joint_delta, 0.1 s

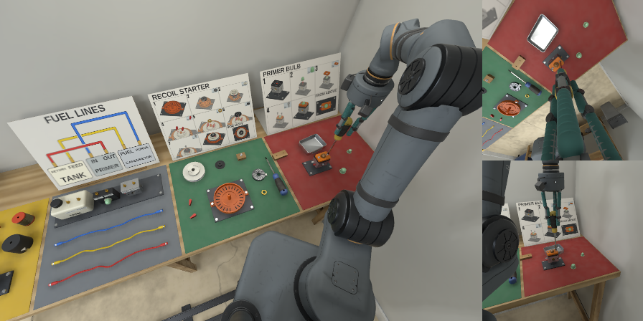R joints 5 -8 19 92 -24 82 -60, 572 2 242, -1 0 -100, 63 -78 0, 32. Torso joints 832. Camera 5 192 772, 51 18 -84, 33 -94 0

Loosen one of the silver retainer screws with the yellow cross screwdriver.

R538443506495495502216483
